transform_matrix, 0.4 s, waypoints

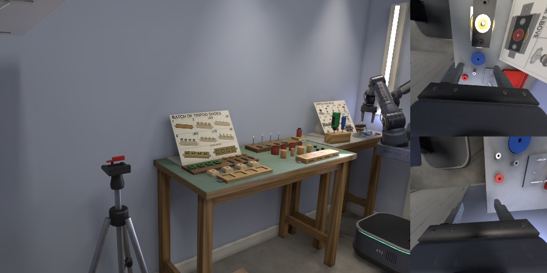R 319 -331 112, 0 0 -100, 100 0 0, 72. L 439 -180 122, 0 -1 -100, 100 1 0, 72. Base. Camera -902 2296 548, 81 -54 -23, -55 -84 2
right matrix: -0.003 1.000 -0.003 0.319 1.000 0.003 0.004 -0.331 0.004 -0.003 -1.000 0.112; gripper: 0.072
left matrix: -0.009 1.000 0.001 0.439 1.000 0.009 -0.006 -0.180 -0.006 0.001 -1.000 0.122; gripper: 0.072
base: 0.000 0.000 0.000

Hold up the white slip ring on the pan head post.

right matrix: -0.003 1.000 -0.003 0.319 1.000 0.003 0.003 -0.331 0.003 -0.003 -1.000 0.112
left matrix: -0.014 1.000 -0.002 0.439 1.000 0.014 -0.002 -0.103 -0.002 -0.002 -1.000 0.145
